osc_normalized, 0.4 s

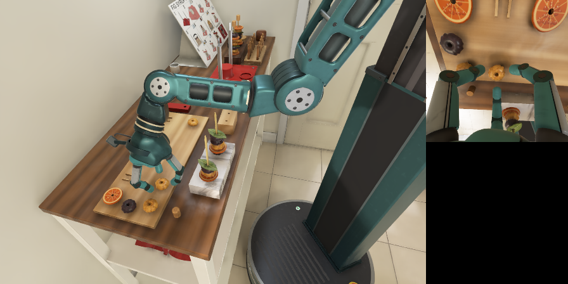R 507 -114 882, 0 0 -100, -88 -47 0, 51, tips 0 -34 152, 30 17 152, -29 17 153. Base. Camera 478 296 1356, -20 -70 -69, -94 34 -7

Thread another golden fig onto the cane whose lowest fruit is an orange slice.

[0.001, -0.001, -0.079, 0.000, 0.000, 0.000, 0.48, 0.000, 0.030, 0.000, -0.027, -0.016, 0.000, 0.029, -0.017, 0.000, 0.000, 0.000, 0.000]
